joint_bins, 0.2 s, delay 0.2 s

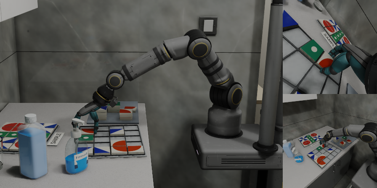R joints -40 32 -33 93 25 23 -8, 588 129 932, 1 0 -100, 100 8 1, 46, tips 13 10 105, 18 69 105, 3 68 105. Torso joints 518. Base. Camera 416 1590 1490, -2 -96 -27, -100 2 1

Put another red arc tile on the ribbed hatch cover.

128 128 128 128 128 128 128 155 128 126 128 128 130 128 128 129 128 128 128 128 128
